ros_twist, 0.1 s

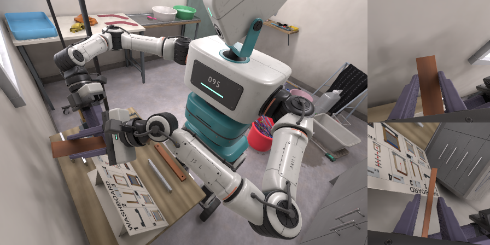R 494 -115 376, 9 72 -68, -33 67 67, 34. L 571 -106 420, 60 -64 -47, -33 -74 59, 39. Base. Camera 596 261 832, -55 -44 -71, -71 69 13

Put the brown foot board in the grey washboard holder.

right_twist: {linear: {x: 0.000, y: 0.000, z: 0.000}, angular: {x: 0.00, y: 0.00, z: 0.00}}
right_gripper: {position: 0.001}
left_twist: {linear: {x: 0.000, y: 0.000, z: 0.000}, angular: {x: 0.00, y: 0.00, z: 0.00}}
left_gripper: {position: 0.000}
cmd_vel: {linear: {x: 0.000, y: 0.000}, angular: {z: 0.00}}
